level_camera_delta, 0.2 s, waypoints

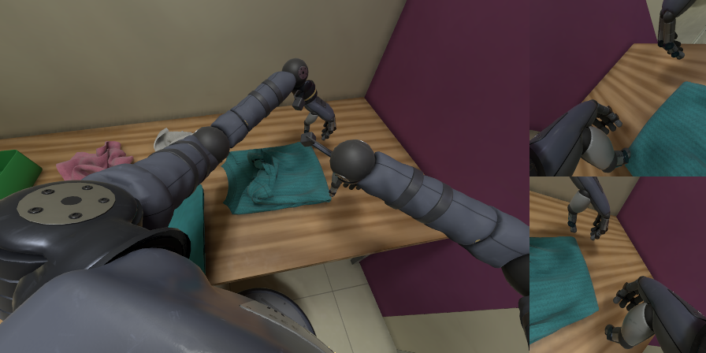R 202 483 310, -5 100 -5, 68 8 73, 38, tips 15 20 124, 21 73 125, 4 73 125, -13 74 122, -27 76 109. L 176 498 531, -4 100 -1, -99 -4 14, 38, tips 15 -20 124, 21 -73 125, 4 -74 125, -13 -74 122, -28 -76 109. Base. Head 31 54. Camera 608, 0 81 58, 100 0 0

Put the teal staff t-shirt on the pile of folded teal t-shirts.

R499531535498511502501t500500500i500500500m500500500r500500500l499501500 L495520515502491506499t500500500i500501500m500500500r500499500l500500500 B500500500
